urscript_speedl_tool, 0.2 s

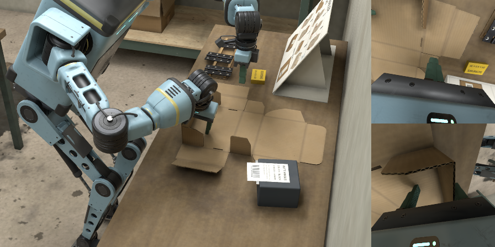R 34 1097 1452, -7 95 30, -95 -16 27, 70. L 192 1021 1614, -2 100 -4, 28 4 96, 0. Base. Camera 1119, 0 60 80, 100 0 0

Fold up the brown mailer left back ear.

speedl(in_tool([0.000, 0.000, 0.000, 0.00, 0.00, 0.00]), a=5) # right
rq_move(92) # right
speedl(in_tool([-0.151, 0.123, 0.070, -0.29, 0.00, 0.00]), a=5) # left
rq_move(255) # left
set_base([0.000, 0.000, 0.00])
